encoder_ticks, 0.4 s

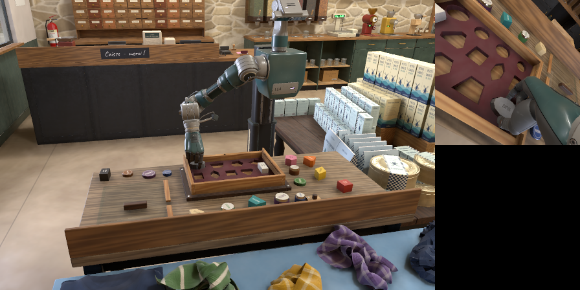R joints -36 41 47 118 59 -80 -7, 293 -463 40, -19 2 -98, 98 -5 -19, 23, tips 15 20 124, 14 72 125, 7 45 63, -10 41 56, -22 42 51. Torso joints 742. Base. Camera 1572 -755 699, -88 26 -40, 28 96 1
1634,2514,2586,3394,2722,1135,1968,23,15,20,124,14,72,125,7,45,63,-10,41,56,-22,42,51,742,0,0,2048

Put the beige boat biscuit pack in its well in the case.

1669,2563,2605,3399,2736,1091,2037,27,15,17,124,14,76,125,7,44,66,-10,40,58,-22,41,53,742,0,0,2048
